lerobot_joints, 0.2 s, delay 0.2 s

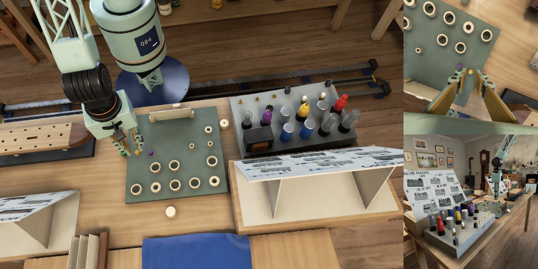R joints 34 37 111 0 32 -12, 621 -403 76, 0 0 -100, -39 -92 0, 29. Torso joints 11. Base. Camera 1109 -458 880, -39 27 -88, 68 73 -8
{"j1.pos": 34.4, "j2.pos": 37.3, "j3.pos": 110.8, "j4.pos": 0.3, "j5.pos": 32.1, "j6.pos": -11.8, "grip.pos": 16, "t1.pos": 11.5, "forward.pos": 0.0, "left.pos": 0.0, "turn_left.pos": 0.0}

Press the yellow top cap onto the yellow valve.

{"j1.pos": 34.3, "j2.pos": 37.4, "j3.pos": 110.9, "j4.pos": -0.1, "j5.pos": 31.6, "j6.pos": -11.4, "grip.pos": 16, "t1.pos": 11.5, "forward.pos": 0.1, "left.pos": -0.1, "turn_left.pos": 0.0}
